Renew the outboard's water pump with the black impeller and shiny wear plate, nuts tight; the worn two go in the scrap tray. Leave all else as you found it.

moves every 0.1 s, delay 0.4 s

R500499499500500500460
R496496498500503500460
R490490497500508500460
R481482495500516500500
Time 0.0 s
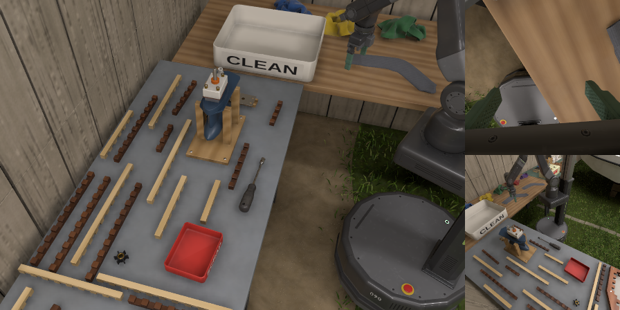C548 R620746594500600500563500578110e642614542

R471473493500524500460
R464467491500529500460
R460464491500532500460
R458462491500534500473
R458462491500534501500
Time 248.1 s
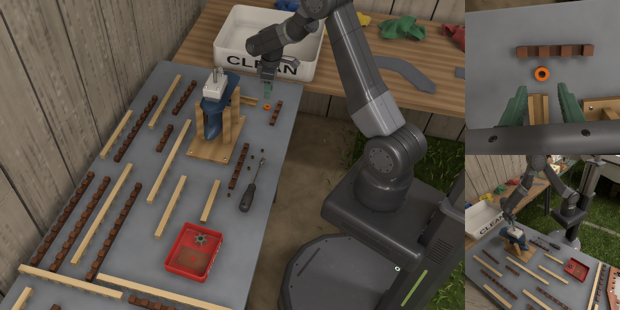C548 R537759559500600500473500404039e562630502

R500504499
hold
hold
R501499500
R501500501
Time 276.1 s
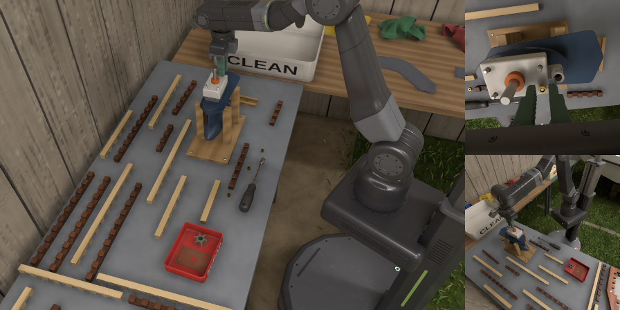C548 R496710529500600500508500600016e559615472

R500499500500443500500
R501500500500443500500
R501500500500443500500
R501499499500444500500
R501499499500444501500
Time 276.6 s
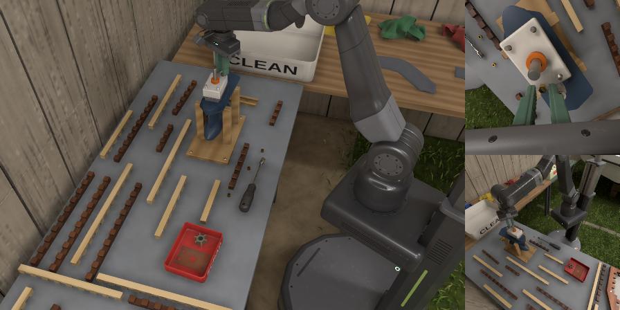C548 R496710529500600500415500553016e559615472

R501500499500443501500
R501502500500447500500
R501505500500467500500
R501506500500489500484
R501504499
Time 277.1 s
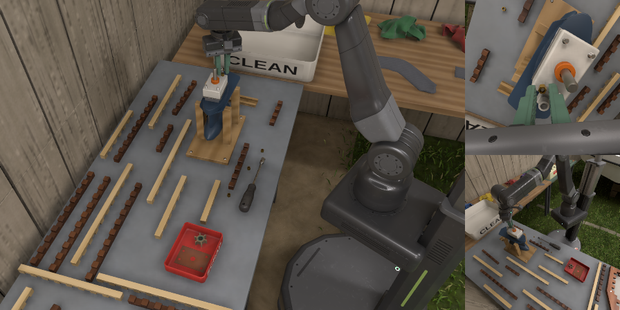C548 R496710529500600500414500449016e560615472

R501501499
hold
hold
hold
R501500500500524500500
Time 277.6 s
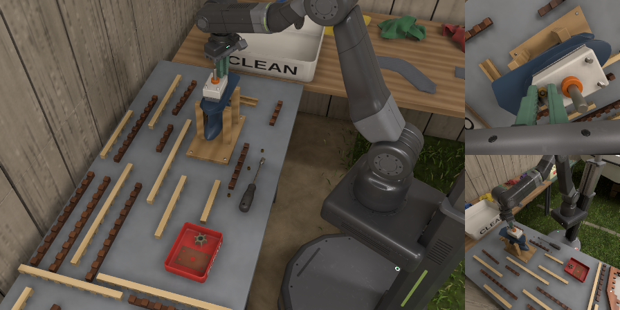C548 R496713529500600500432500426009e559616473

R501500500500548500500
R501500499500556500500
R501500499500557500500
R501500499500557500500
R501500499500557500500
R501500500500557500500
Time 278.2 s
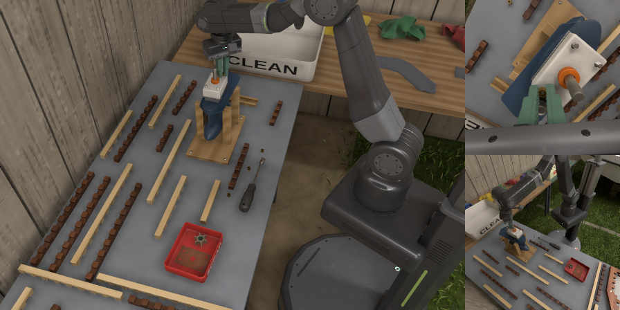C548 R496713529500600500406500465009e559616473

R501500500500556500500
R501500500500556500500
R501500500500557500500
R501500500500557500500
R501500500500557500500
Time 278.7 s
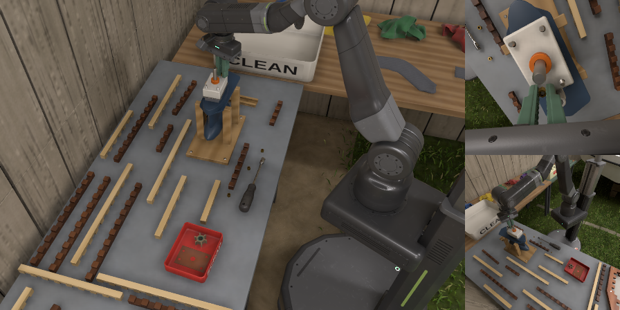C548 R496713529500600500426500567009e559616473

R501500500500557500500
R501500500500557500500
R501500500500557500500
R501500500500557500500
R501500500500557500500
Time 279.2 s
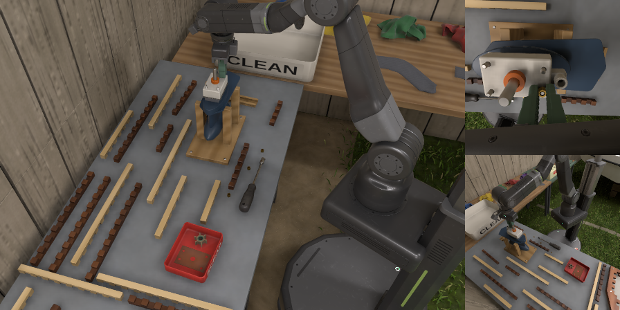C548 R496713529500600500536500593009e559616473

R501500500500557500500
R501500500500557500500
R501500500500556500500
R501500500500556500500
R501500500500557500500
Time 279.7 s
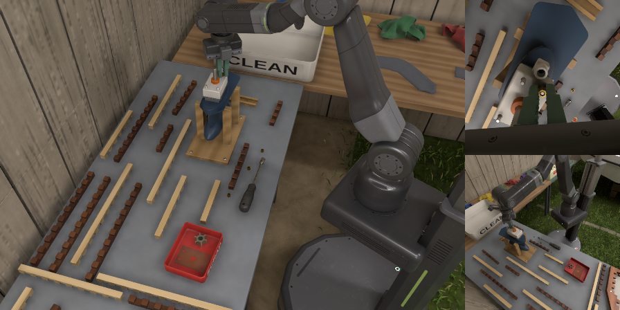C548 R496713529500600500599500511009e559616473

R501500500500557500500
R501500500500553500510
R501499500500533500504
R501499500500511500500
hold
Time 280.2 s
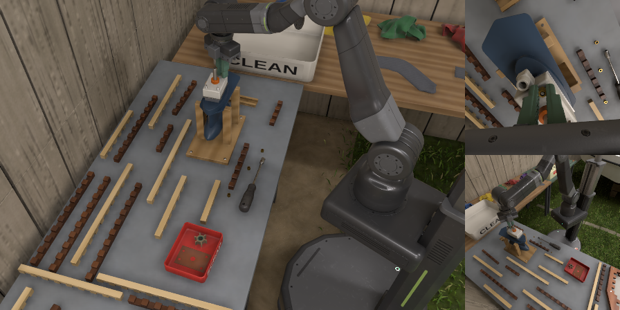C548 R496713529500600500556500417009e559616473

hold
hold
hold
R501496499
R501492499500496500503
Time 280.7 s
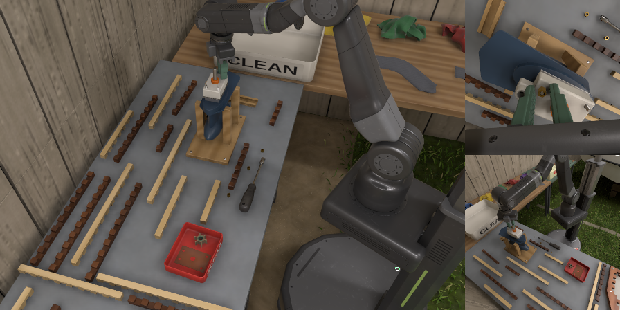C548 R496713529500600500529500404013e559616473

R501493499500476500500
R501496500500454500500
R501498500500445500500
R501498500500444500500
R501499499500443501500
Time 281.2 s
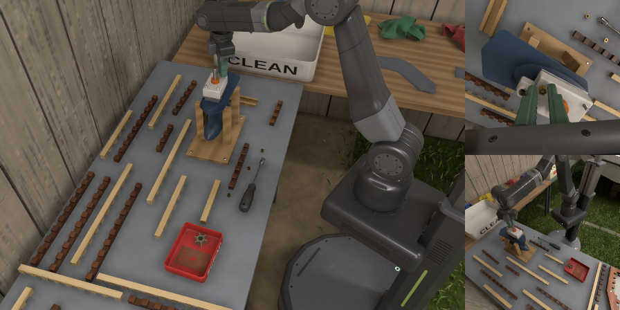C548 R496711529500600500545500410014e559615473

R501499499500443501500
R501499500500443500500
R501499500500443500500
R501500499500443500500
R501499499500443500500
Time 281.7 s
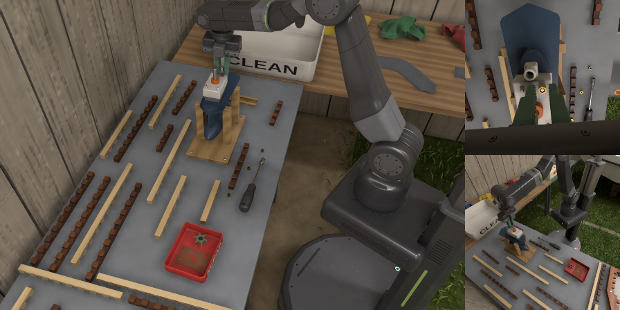C548 R496711529500600500600500497016e560615472

R500499500500443500500
R501499500500443500500
R501500499500444500500
R501499499500444500500
R501499500500443500500
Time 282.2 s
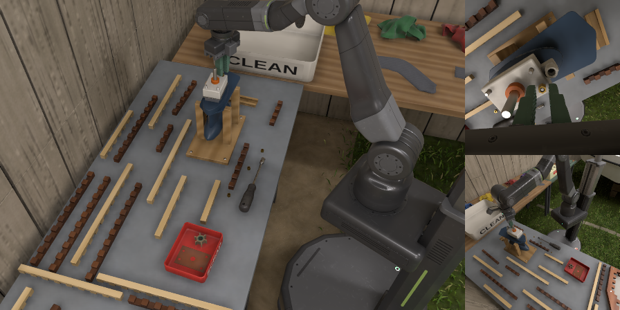C548 R496710529500600500549500587016e559615473

R501499500500443500500
R501500499500443500500
R501500499500443501500
R501499500500443501500
R501499500500443500500
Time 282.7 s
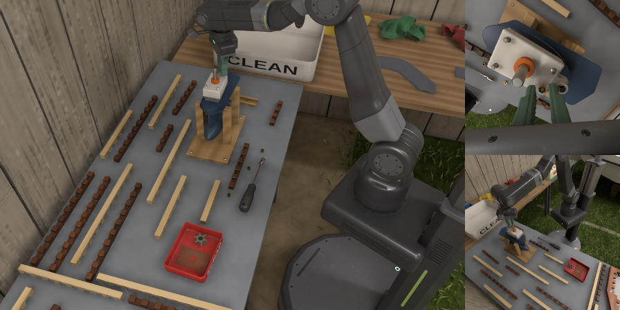C548 R496710529500600500455500589016e559615473

R501499499500443500500
R500499499500443500500
R501500500500443501500
R501502500500448501500
R501504500500468500500
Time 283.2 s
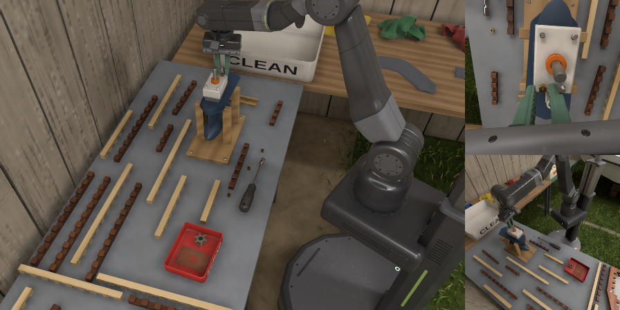C548 R496711529500600500401500490016e559615473

R501506499500489500484
R501505499500498500500
hold
hold
hold
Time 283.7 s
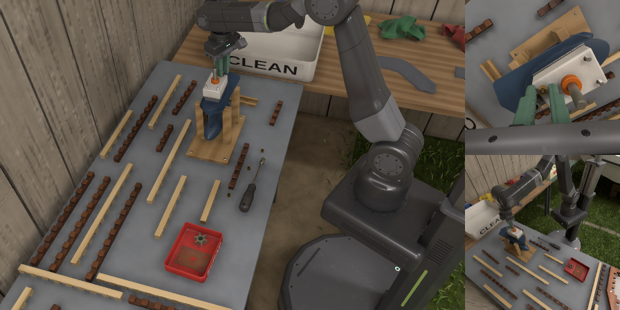C548 R496712529500600500432500427016e559615473

hold
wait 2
R501499500500524500500
R501499500500549500500
R501499500500556500500
R501499500501556500500
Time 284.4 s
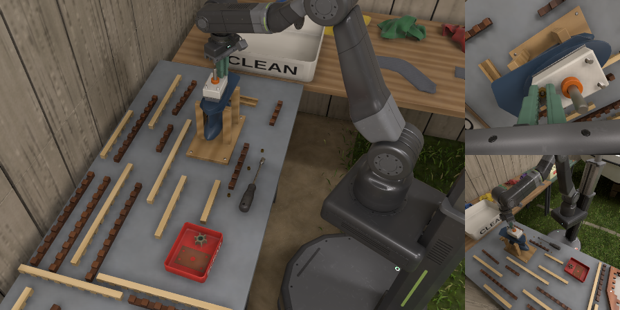C548 R496713529500600500432500426009e559616473

R501499500501557500500
R501499500500557500500
R501499500500557500500
R501499500500557500500
R501499500500557500500
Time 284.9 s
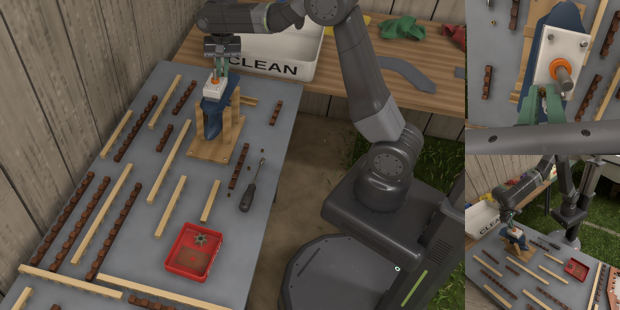C548 R496713529500600500402500519009e559616473

R501499500500557500500
R501499500500557500500
R501499500500557500500
R501499500500557500500
R501499500500556500500
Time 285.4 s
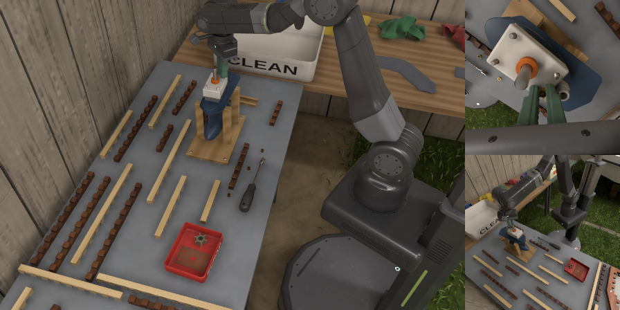C548 R496713529500600500472500596009e559616473

R501499500500556500500
R501499500500557500500
R501499500500557500500
R501499500500557500500
R501499500500557500500
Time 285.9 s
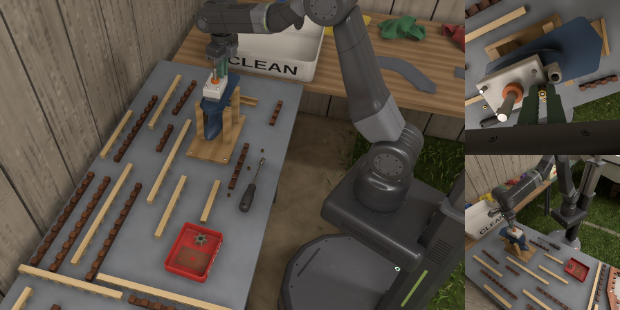C548 R496713529500600500572500570009e558616473

R501499500500557500500
R501499500501557500500
R501499500501557500500
R501499500500557500500
R501499500500553500510
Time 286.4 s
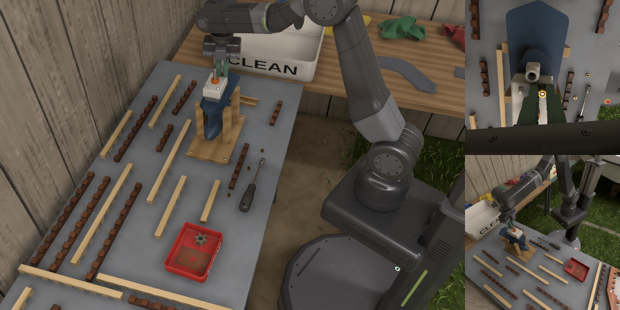C548 R496713529500600499595500468009e559616473

R501499500500532500504
R501499500500511500500
hold
hold
hold
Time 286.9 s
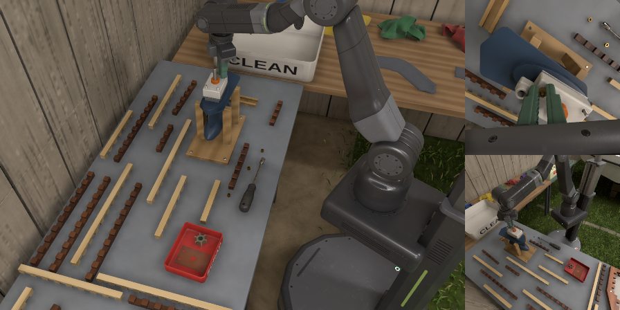C548 R496713529500600500531500405018e559616473

hold
R501496499
R501492499500496500503
R501493499500475500500
R501496499500454500500
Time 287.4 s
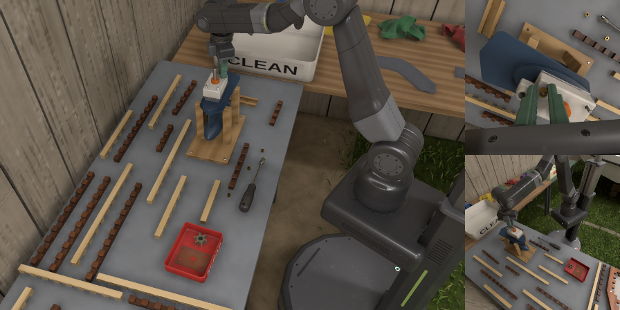C548 R496713529500600500529500404013e558616473

R500498500500445501500
R500499500500443501500
R501499500500443500500
R501499499500443500500
R501499499500443500500
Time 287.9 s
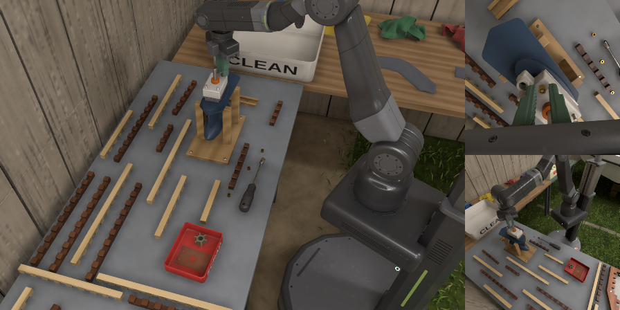C548 R496711529500600500577500437016e559615473

R501499499500444500500
R501499500500444500500
R501499500500443500500
R501500500500443500500
R501500499500443500500
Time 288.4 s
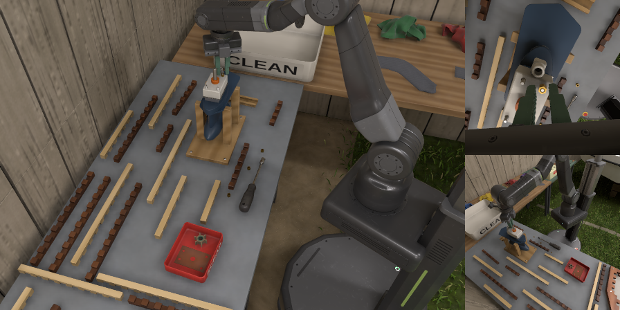C548 R496711529500600500596500529016e559615473

R501499499500443500500
R501499499500443500500
R501499500500443500500
R501499500500443500500
R501499500500443500500
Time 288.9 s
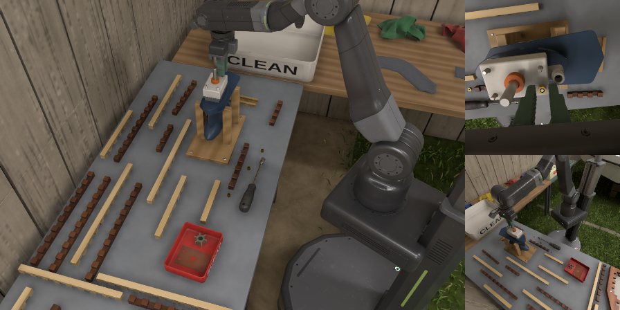C548 R496711529500600500518500598016e559615473

R501499499500444501500
R501499499500444501500
R501499500500443500500
R501500500500443500500
R501500499500443500500
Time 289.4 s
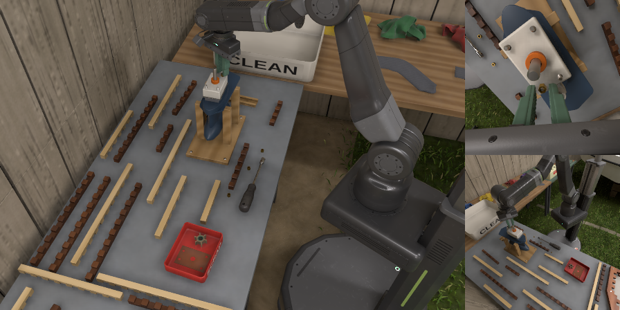C548 R496711529500600500421500562016e559615473

R501500499500443500500
R501501500500447500500
R501504500500467500500
R501507499500489500484
hold
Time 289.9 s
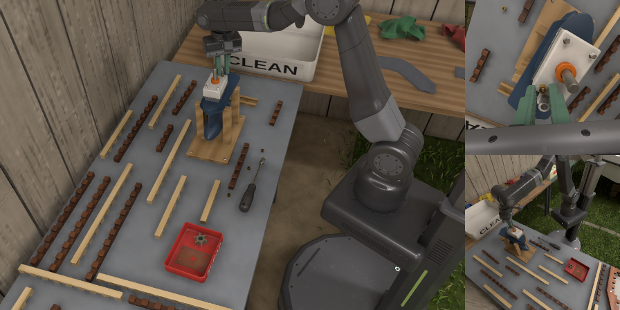C548 R496711529500600500414500449016e559615472

hold
hold
R501500500
hold
hold
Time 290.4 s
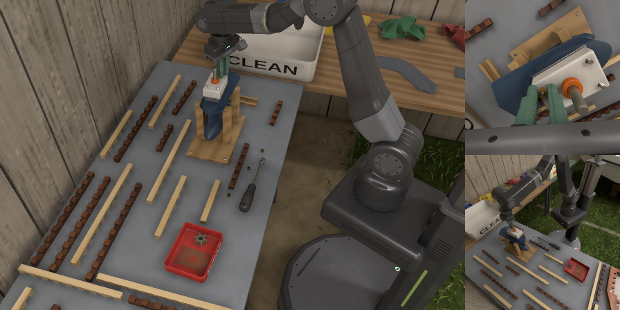C548 R496713529500600500432500426009e559616473

R501500500500523500500
R501500500500546500500
R501500500500554500500
R501500500500554500500
R501500500501554500500
R501500500501554500500
R501500500500554500500
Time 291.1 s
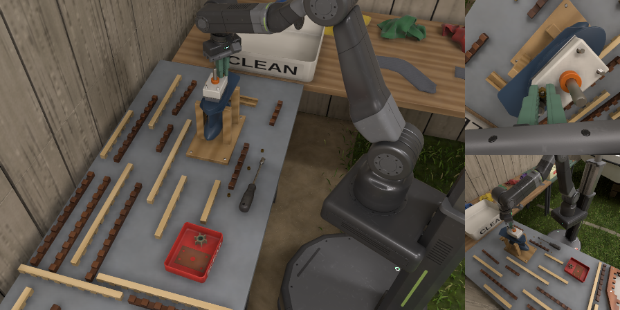C548 R496713529500600500407500463009e558616473

R501500500500554500500
R501500500500554500500
R501500500500554500500
R501500500500555500500
R501500500500555500500
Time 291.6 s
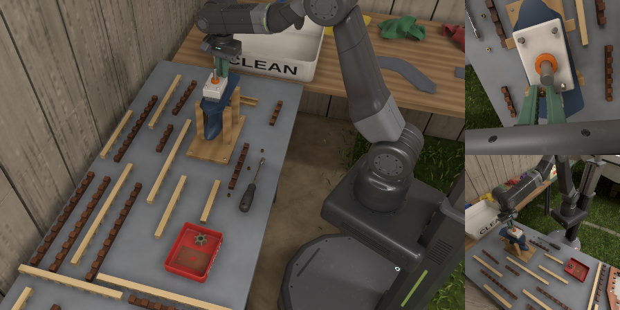C548 R496713529500600500421500562009e558616473

R501500500500554500500
R501500500500554500500
R501500500500554500500
R501500500500554500500
R501500500500554500500
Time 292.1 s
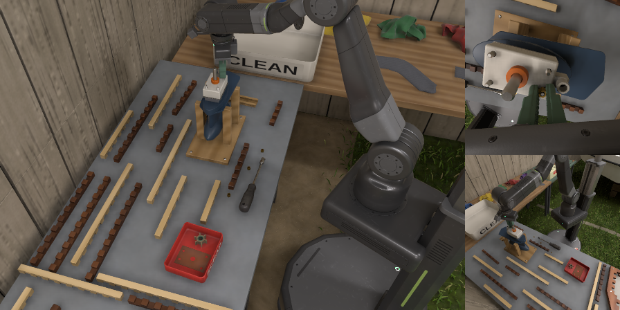C548 R496713529500600500514500599009e558616473

R501500500500554500500
R501500500500555500500
R501500499500555500500
R501500499500554500500
R501500499500554500500
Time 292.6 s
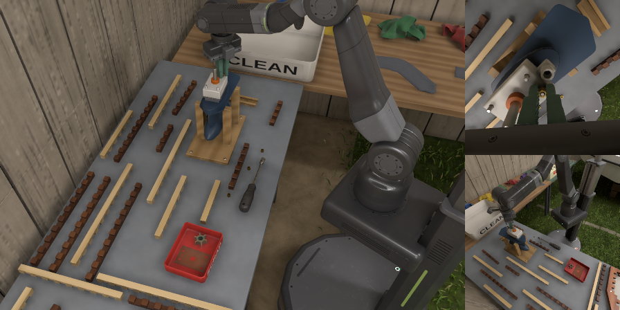C548 R496713529500600500592500539009e559616473

R501500500500554500500
R501500500500554500500
R501500500500554500500
R501500500500552500500
R501500500500543500500
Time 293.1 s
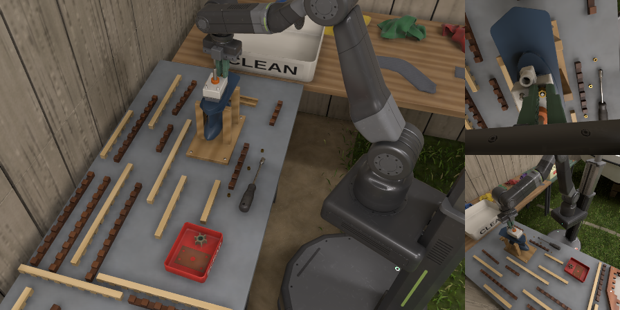C548 R496713529500600500580500439009e559616473

R501500500500533500500
R501500500500529500500
R501499500500526500500
R501499500500516500500
R501499500500506500500
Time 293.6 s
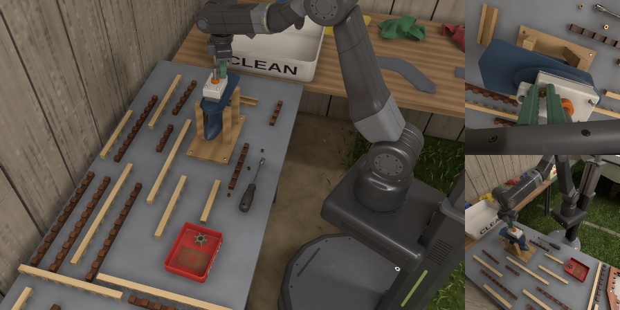C548 R496713529500600500501500400009e559616473

hold
hold
R501499500500501500510
R501499500500501500504
hold
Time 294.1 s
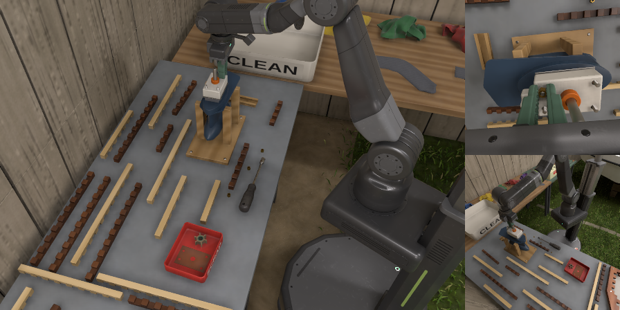C548 R496713529500600500472500404010e559616473

hold
hold
hold
hold
R501497499
R501493499
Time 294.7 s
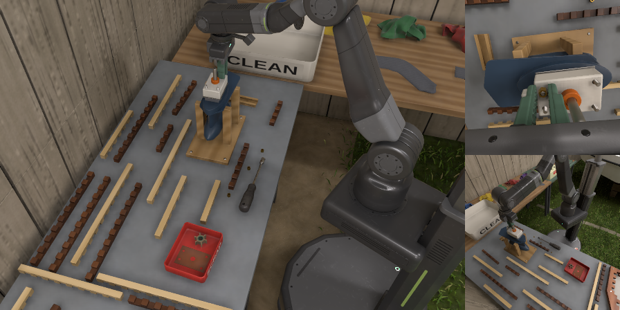C548 R496713529500600500471500404014e558616473

R501488499
R501484499500498500510
R500477500500491500500
R501471500500485500500
R502471499500483500500
R504477497500484500500
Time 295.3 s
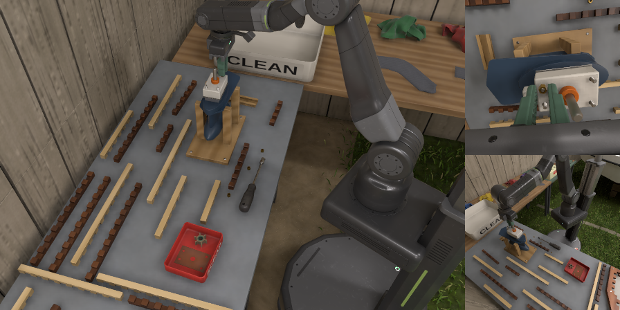C548 R496709529500600500472500404014e560615472

R510490492500483501500
R519505486500481500500
R527520480500475500500
R533532475500469500500
R537538473500465500500
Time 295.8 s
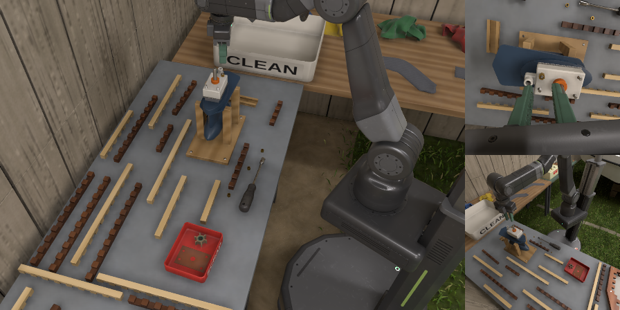C548 R497697528500600500499500400024e563612470

R537542473500463500500
R534546475500462500500
R530550477500462500500
R526553480500462500500
R522555483500464500500
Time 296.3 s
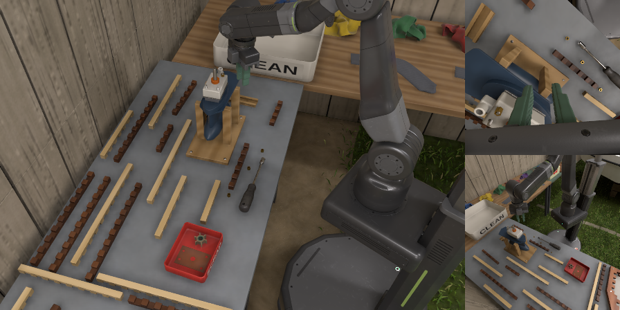C548 R516715515500600500558500419024e574606463

R516558488500477500500
R510558493500490500500
R504551497
R502541499500499500500
R501530500
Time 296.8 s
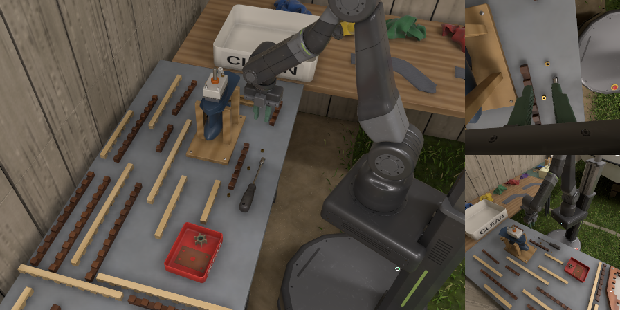C548 R528742505500600500595500468024e569608465

R501523500
R500516500
R500510500
R501505499
R501501499
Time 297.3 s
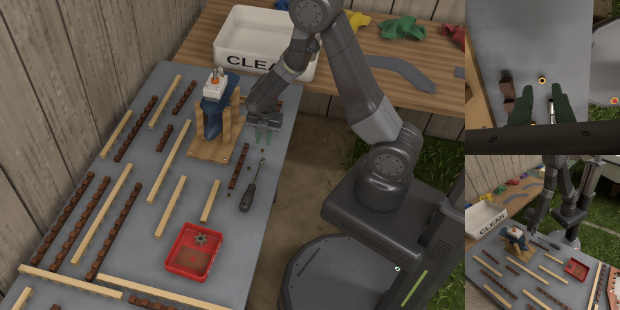C548 R530767504500600500596500473024e549623475

hold
hold
hold
hold
hold
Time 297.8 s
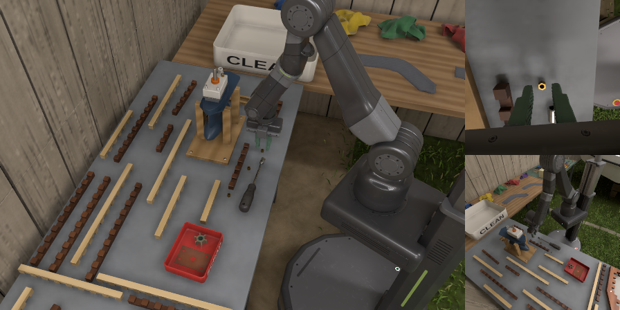C548 R530770504500600500596500473024e547625476

R501500500
R501505500
R501509500
R501508499
R501506499
R501504500
R500503500
hold
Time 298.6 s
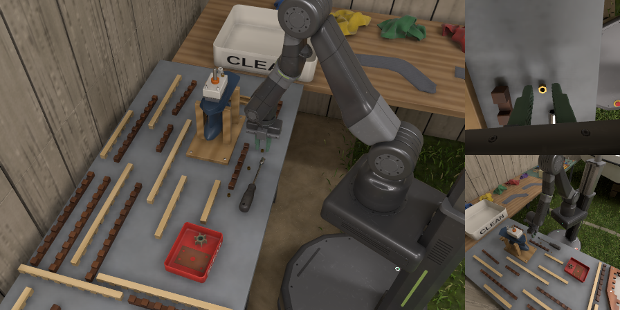C548 R530773504500600500596500473024e546626477

hold
R501500500500500500476
hold
hold
R501499499
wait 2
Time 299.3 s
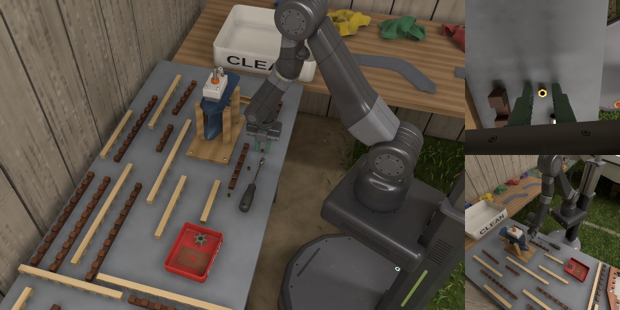C548 R530775504500600500596500473024e544628478

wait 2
R501498500
R501497500
R501495500
R500493500
R500490500
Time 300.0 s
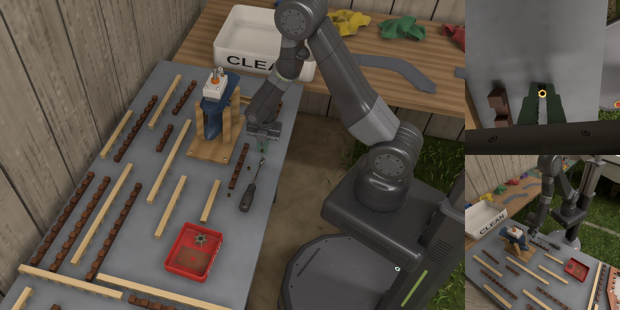C548 R530774504500600500596500473009e544628478

R501486499
R501479499500499500500
R500471500500498500500
R501458500500497500500
R500448500500495500500
